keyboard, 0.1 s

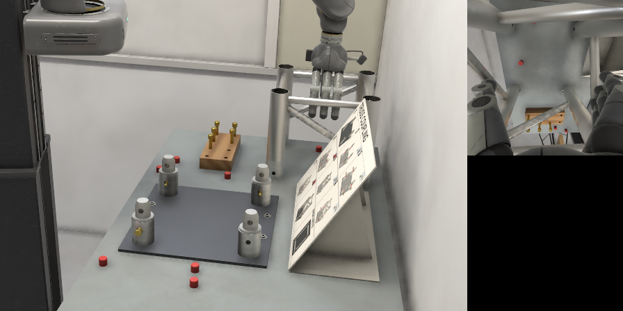R 280 593 1712, -2 100 -5, -14 -6 -99, 152, tips 0 -105 169, 30 106 168, 0 106 169, -30 107 168. Base. Camera 775, 2 41 91, 100 -4 0

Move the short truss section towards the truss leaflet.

> r2 thumb 0 2 1 index 0 -5 3 middle 0 -5 3 ring 0 -4 2
